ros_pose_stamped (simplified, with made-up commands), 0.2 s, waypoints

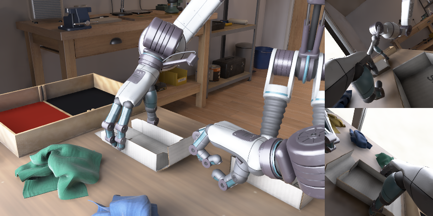R 601 -372 32, 0 -1 -100, 94 -33 0, 100, tips 19 -6 154, 29 115 155, 5 115 154. L 681 -168 31, -20 -51 -84, 30 78 -54, 12, tips 24 -35 133, 26 -81 136, 8 -54 93. Camera 1245 -22 401, -85 -37 -38, -40 92 0
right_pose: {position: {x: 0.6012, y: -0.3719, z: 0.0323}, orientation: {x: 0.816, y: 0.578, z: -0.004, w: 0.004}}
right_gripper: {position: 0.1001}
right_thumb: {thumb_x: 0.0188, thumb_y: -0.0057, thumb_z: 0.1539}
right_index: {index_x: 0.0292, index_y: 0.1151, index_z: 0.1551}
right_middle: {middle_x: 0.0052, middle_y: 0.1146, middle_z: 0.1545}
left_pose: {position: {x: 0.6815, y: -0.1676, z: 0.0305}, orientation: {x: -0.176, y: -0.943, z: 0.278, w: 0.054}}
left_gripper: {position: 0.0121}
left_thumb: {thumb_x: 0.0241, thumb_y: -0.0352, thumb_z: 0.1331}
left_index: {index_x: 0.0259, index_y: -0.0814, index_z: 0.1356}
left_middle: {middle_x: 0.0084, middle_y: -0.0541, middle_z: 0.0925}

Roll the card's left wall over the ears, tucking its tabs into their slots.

right_pose: {position: {x: 0.6011, y: -0.3710, z: 0.0247}, orientation: {x: 0.815, y: 0.580, z: -0.001, w: 0.008}}
right_gripper: {position: 0.0846}
right_thumb: {thumb_x: 0.0211, thumb_y: 0.0140, thumb_z: 0.1568}
right_index: {index_x: 0.0299, index_y: 0.1022, index_z: 0.1561}
right_middle: {middle_x: 0.0062, middle_y: 0.1063, middle_z: 0.1537}
left_pose: {position: {x: 0.6818, y: -0.1681, z: 0.0298}, orientation: {x: -0.177, y: -0.943, z: 0.278, w: 0.053}}
left_gripper: {position: 0.0122}
left_thumb: {thumb_x: 0.0240, thumb_y: -0.0355, thumb_z: 0.1330}
left_index: {index_x: 0.0259, index_y: -0.0813, index_z: 0.1356}
left_middle: {middle_x: 0.0084, middle_y: -0.0542, middle_z: 0.0924}
